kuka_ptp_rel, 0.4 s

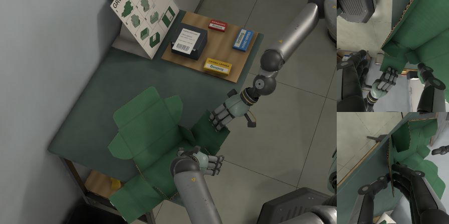R joints 77 51 -94 128 -39 -34 88, 518 -53 900, 51 48 -71, 33 66 68, 0, tips 0 -11 145, 23 5 146, 0 6 146, -23 5 146. L joints 107 49 -119 109 -40 23 -24, 517 107 933, -1 -58 -81, 100 -1 -1, 117, tips 0 69 145, 23 -67 147, 0 -66 147, -23 -67 147. Torso joints 700. Base. Camera 284 731 2371, 24 -45 -86, -92 -40 -5

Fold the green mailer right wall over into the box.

R: PTP_REL {A1 1.07, A2 1.47, A3 -1.26, A4 0.27, A5 1.25, A6 1.77, A7 -1.55}
L: PTP_REL {A1 -0.46, A2 2.67, A3 -0.13, A4 1.37, A5 1.09, A6 -0.83, A7 -0.17}
L: GRIP(121.9)
L: SET_thumb({thumb_x 0.0, thumb_y 2.7, thumb_z 0.1})
L: SET_index({index_x 0.0, index_y -2.7, index_z 0.1})
L: SET_middle({middle_x 0.0, middle_y -3.0, middle_z 0.5})
L: SET_ring({ring_x 0.0, ring_y -3.9, ring_z 0.1})
